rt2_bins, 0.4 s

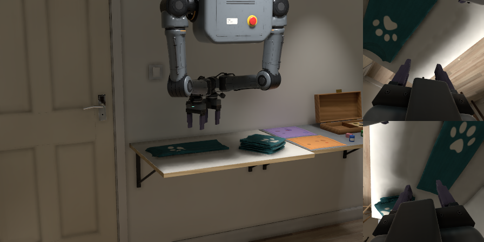R 386 -93 172, 0 0 -100, 85 53 0, 65. L 308 32 172, 0 0 -100, -85 -53 0, 64. Base. Camera -1897 978 726, 91 -36 -21, -37 -93 -1

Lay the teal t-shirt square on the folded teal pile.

0 128 128 128 128 128 128 80 128 128 128 128 128 128 80 135 104 144
